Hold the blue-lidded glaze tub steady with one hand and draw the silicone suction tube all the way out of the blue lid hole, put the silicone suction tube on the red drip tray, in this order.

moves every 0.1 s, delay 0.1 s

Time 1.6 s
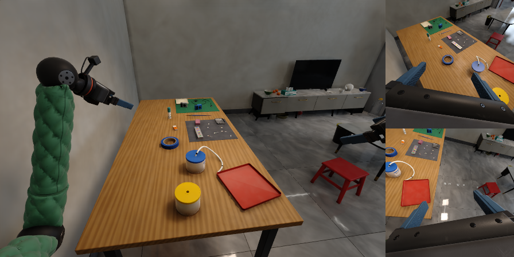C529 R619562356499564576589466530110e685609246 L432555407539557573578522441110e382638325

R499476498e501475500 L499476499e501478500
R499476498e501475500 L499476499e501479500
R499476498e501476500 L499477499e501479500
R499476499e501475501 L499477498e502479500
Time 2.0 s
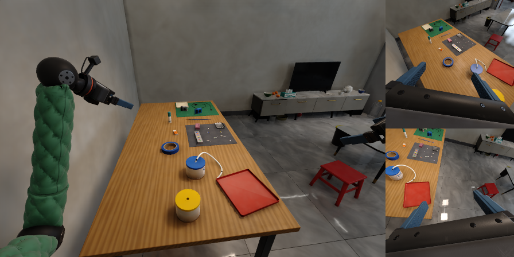C529 R619562356499564576589466530110e685610246 L432555407539557573578522441110e382639325

R499475499e501474501 L498476498e502478500
R499476499e501476500 L498477498e501479500
R499477498e501476500 L499477499e501479500
R499476498e501475500 L499477499e502479501
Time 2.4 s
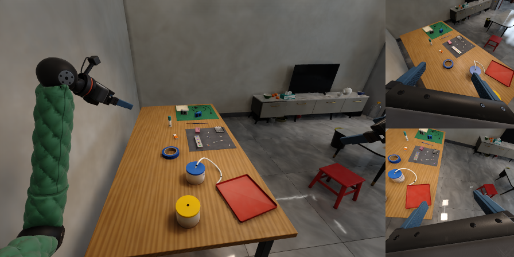C529 R619562356499564576589466530110e684609246 L432555407539557573578522441110e382638325

R499477499e501476500 L499477499e502479500
R499481499e499481500 L499482498e501483497
R499486499e499485499 L499486499e501487496
R498492498 L498493499
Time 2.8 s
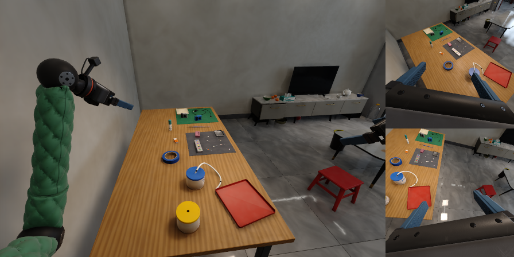C529 R619563356499564576589466530110e684611245 L432556407539557573578522441110e382639324

hold
L499498499
hold
L499498498
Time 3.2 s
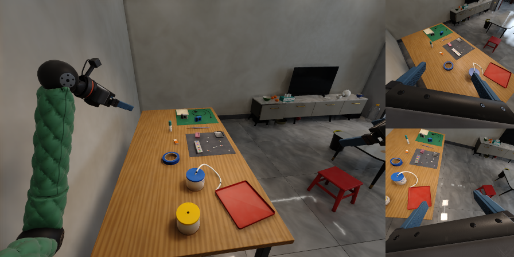C529 R619563356499564576589466530110e684611245 L432556407539557573578522441110e382639324

R499497498
R492505504501499499460 L504506500499503500500
R479520515501496499460 L514521503498508502500
R470532524501494498460 L522534507497512503500
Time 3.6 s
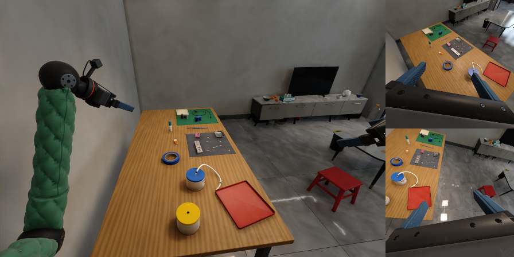C528 R616567359498564577588465532102e684610246 L435560408542558570575522437110e383641323

R466536527502493498460 L524538508497514503500
R466536527502493498460 L523537507496514502500
R465536526502493498468e497500518 L524537506496514503500
R466535526502493498500e492510524 L524536506497513503500
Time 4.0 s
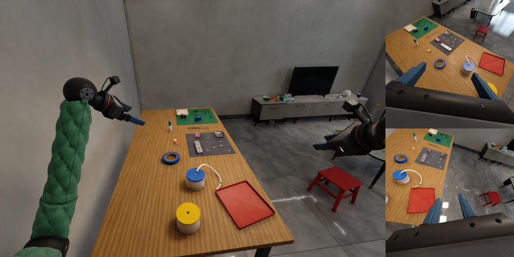C529 R602583371493563578583461539030e684608250 L445577411552564557559521422110e387648319

R466535526502493498500e486523528 L524536506497513503500
R466536526502493498500 L524537506496514502500
R466535526502494498500 L522536506496514502500
R465536527502493498500 L523536506497514503500
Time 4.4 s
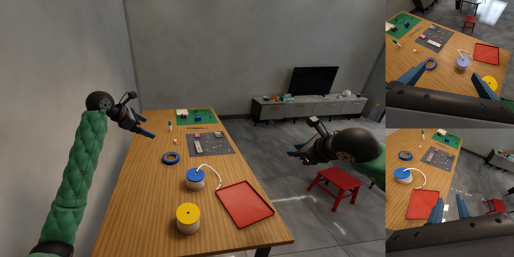C529 R589598382487561578578458546030e678618260 L456593414559569542542518411110e390652317

R465536526502493498500 L523536506497513503500
R466536526502493498500 L523536506496513503500
R466535526502494498500 L523536505496513503500
R465536527502494498500 L523536506497514503500
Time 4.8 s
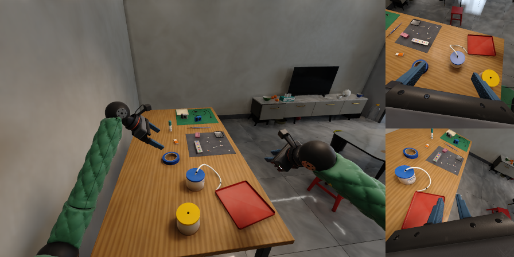C529 R575614394482560578573455552030e667632270 L466608417563573527524515404110e394653317

R465536526502493498500 L523537506497514503500
R466535526502493498500 L522536506496513503500
R466536527502493498500 L523536506496513503500
R466536527502494498500 L522536505497513502500
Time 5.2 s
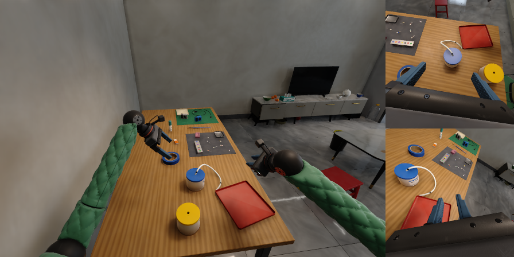C529 R563627404477559577567452557030e659640276 L475622419563577513506511401110e398654318

R467536528502494498500 L523537504497512502500
R467535528502494498500 L523537503497511503500
R469535528502494498500 L523535503497511503500
R469535529502495498500 L522536503498511502500
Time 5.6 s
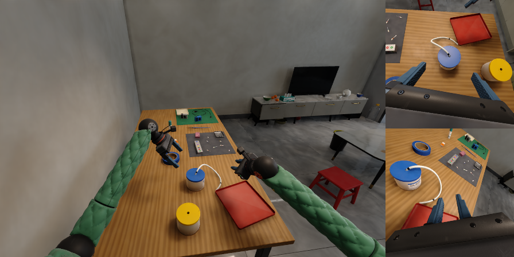C529 R548645417471558577559448561030e644651285 L486640422560580496486506401110e406654321

R469535530502495498500 L522536502498511502500
R468535530502495499500 L523537502497511502500
R469534529501495499500 L522535503497510503500
R475527522501496499500 L518528502498508502500
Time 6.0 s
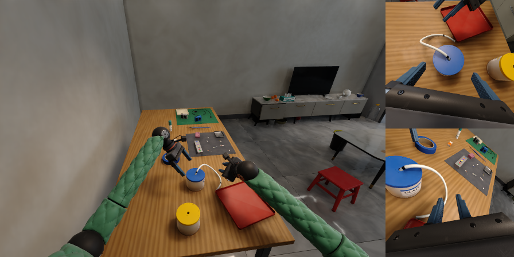C529 R536660430467557575554445564030e632656293 L496656423556581483471501404110e413653324

R488512511501498499500
L501501498
R500496498 L499497498
hold
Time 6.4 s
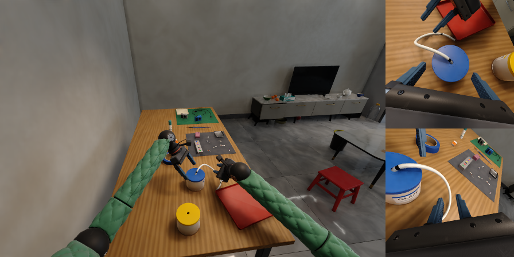C529 R533664433466556575552444565030e629657294 L498660423555581481468500405110e415653324

hold
hold
R499498500 L499498499
hold
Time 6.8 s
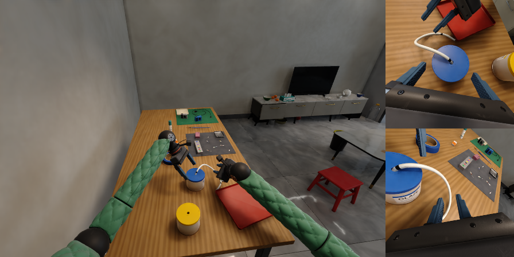C529 R533664433466556575552445565030e629657295 L498660423555581481468500405110e415653324

hold
hold
hold
R493506510500502500500 L506511496
R487514520500503500500 L514523493
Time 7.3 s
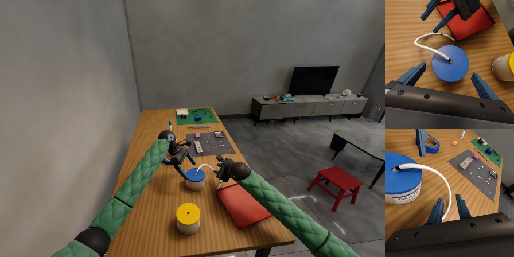C529 R533664433466556575552445565030e627658295 L498660423555581481468500405110e415653324

R485517524500503500500 L518529492
R489514520500502500500 L516524494
R493510515 L512517494e508502499
R494508512500501500500 L510513495e506500501
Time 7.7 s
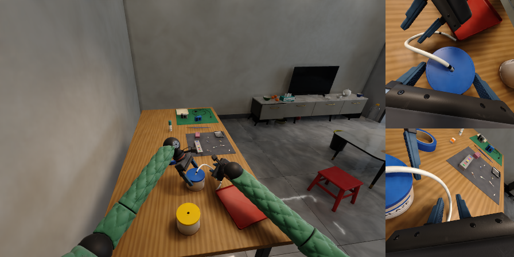C529 R528671442469557576555445563030e619660300 L505671420555581481467500405110e419657321

R496504508 L505505497
L501501498
hold
hold
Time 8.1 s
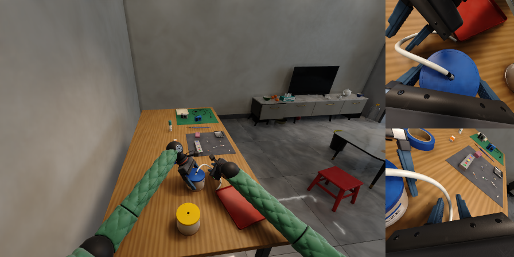C529 R527673446469557576555445563030e616660302 L507674420555581481468500405110e419657320

hold
hold
R499498498
hold
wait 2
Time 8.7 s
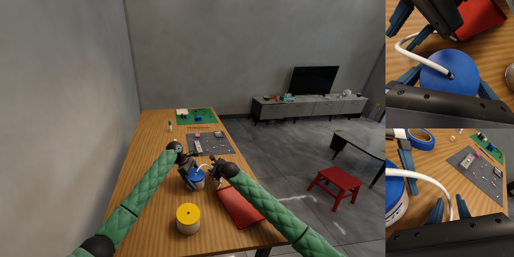C529 R527673445469557576555445563030e617660301 L507674420555581481468500405110e419657320

R499498499500500500470 L499498499500500500482
hold
hold
hold
hold
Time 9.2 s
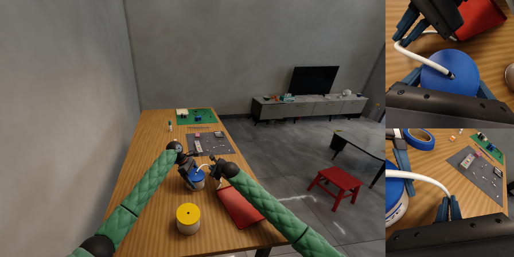C529 R527673445469557576555445563006e616660301 L507674420555581481468500405099e419657321

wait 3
R502485494499496498500
R505472489497492496500
R507463487495491494500
R507464486494490494500
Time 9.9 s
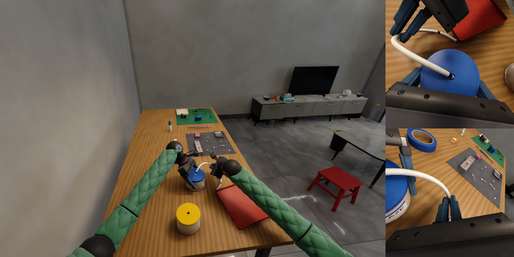C529 R528666443466560573549445568006e624654304 L507674420555581481468500405099e419657320

R507464484494490494500 L499498498
R509464482494489494500
R511464480495489494500
R512464480495489494500
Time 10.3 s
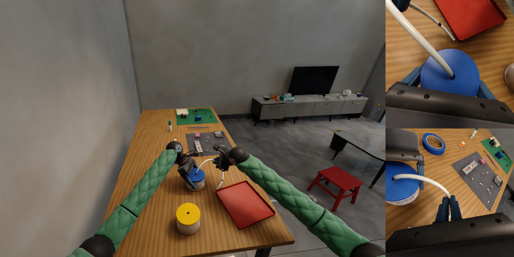C529 R532652436462568563534447578006e634642308 L507674419555581481468500405099e419657320

R511464479494489494500
R511464480494490494500
R511463480494490494500
R511465481495491494500
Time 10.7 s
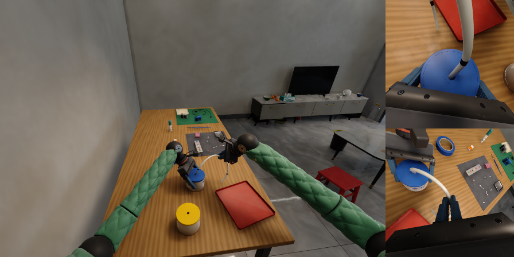C529 R536640429460575553519450584006e640633310 L507674419555581481468500405099e419657320

R508469484496493496500
R507473487497495497500
R506475489498496498500
R505476490499497498500
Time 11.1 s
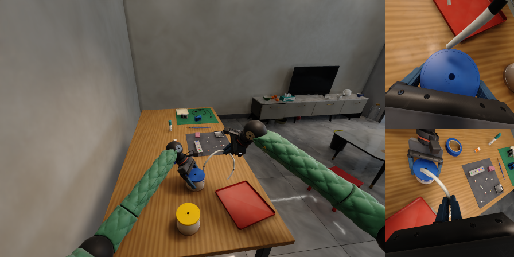C529 R540628423460580545508454589006e645624312 L507674419555581481468500405099e419657320

R503484493499498499500
hold
hold
hold
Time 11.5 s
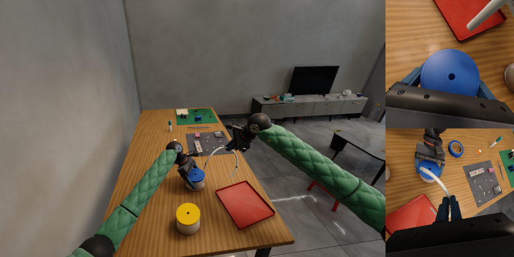C529 R542622421460581542504456589006e647621313 L507674419555581481468500405099e418657320

hold
hold
hold
hold
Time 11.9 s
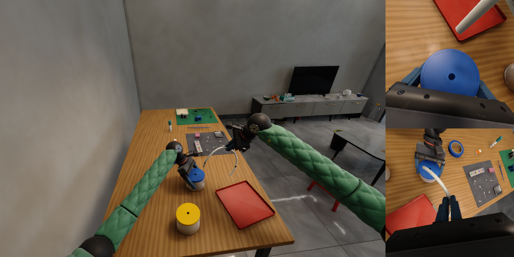C529 R542622421460581542504456589006e647621313 L507674419555581481468500405099e418657320

hold
hold
hold
hold
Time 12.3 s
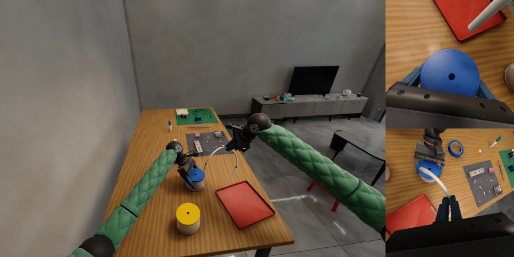C529 R542622421460581542504456589006e647621313 L507674419555581481468500405099e418657320

hold
hold
hold
hold
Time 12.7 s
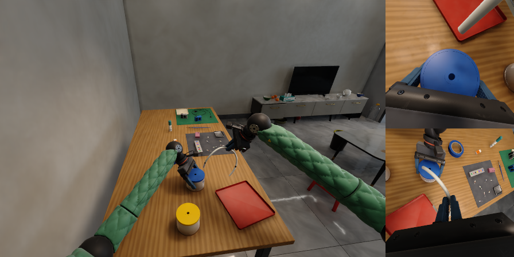C529 R542622421460581542504456589006e647621313 L507674419555581481468500405099e418657320

hold
hold
hold
R504501489499504493500
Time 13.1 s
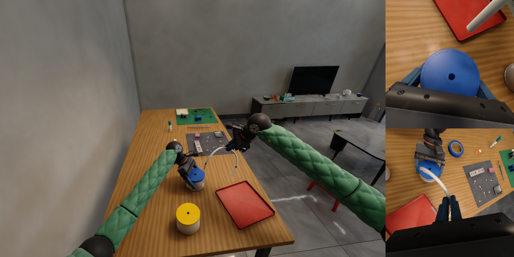C529 R542622421460581542504456589006e647621313 L507674419555581481468500405099e418657320

R509503479498509487500
R511503474498511484500
R511503474498511484500
R511503474497511484500
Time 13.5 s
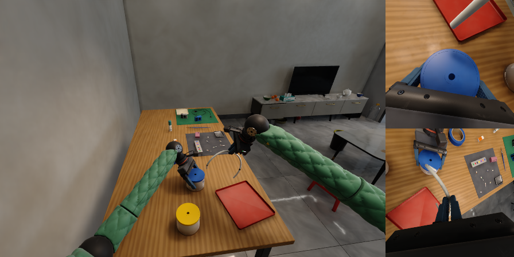C529 R545623414476587544507457590006e648618313 L507674419555581481468500405099e418657320

R511504474497511484500
R511504475498511484500
R511504475498510484500e496490510
R511507475497510484500e499483511
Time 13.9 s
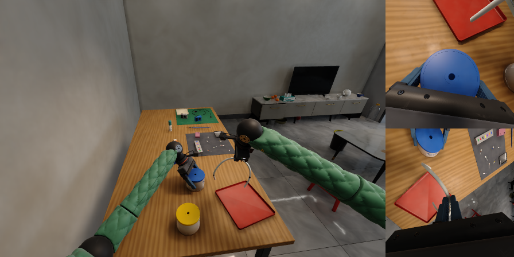C529 R550626404503590543511457590006e649614315 L507674419555581481468500405099e419657320

R511508475497511484500e499478513
R511510476497511484500e498479513
R510509476497511485500e496480514
R509509478498510486500e496479514
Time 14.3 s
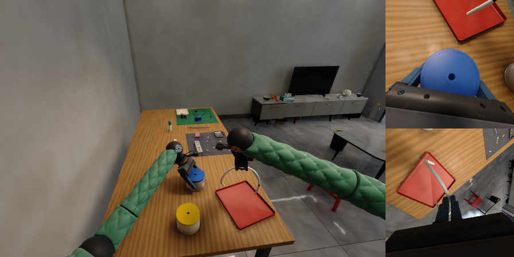C529 R556630393532588536516458589006e649604321 L507674419555581481468500405099e419657320

R507508481498508488500e497468516
R506510485498506490500e499464515
R504513489499505493500e498472512
R504518496499504498500e498483507
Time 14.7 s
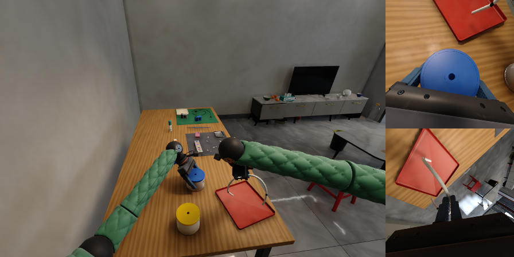C529 R559635386550582530518457588006e649591326 L507674419555581481468500405099e419657320

R505520507499502503500e501485503
R508520519499501507500e504484500
R510518527499501510500e505491497
R512518531499502512500
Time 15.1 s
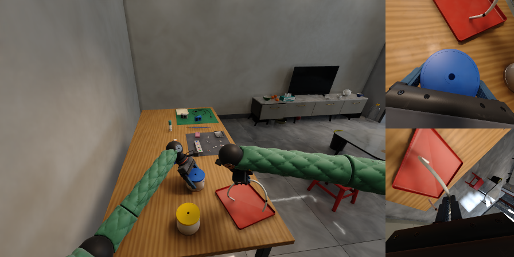C529 R561643389548583527522458588006e651586326 L507674419555581481468500405099e419657320

R512523529499502512500
R510527527499501511500
R509531524499501511500
R507534520499500511500e501523492
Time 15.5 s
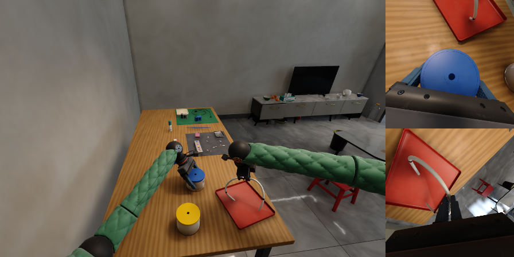C529 R567654403533591524532465588006e654589321 L507674419555581481468500405099e418657320

R506537517500500511500e500526491
R504536513500500510500
R503534509500500509500
R501530506500500508500
